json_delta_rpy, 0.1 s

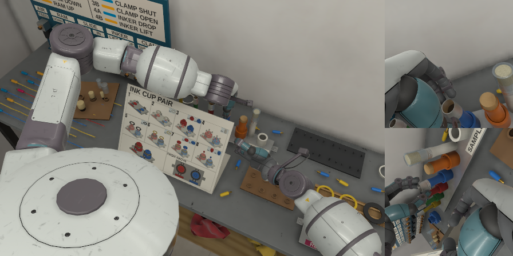R 631 4 190, -2 97 26, 45 24 -86, 11, tips 24 36 133, 26 80 136, 9 55 93. L 779 108 142, 3 -2 -100, -94 -34 -3, 34, tips 21 -31 153, 34 -85 155, 9 -85 154. Base. Camera 40 -209 1059, 51 33 -80, 55 -84 1

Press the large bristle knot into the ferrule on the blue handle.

{"left": {"position": {"x": -0.5, "y": 0.4, "z": 14.6}}}
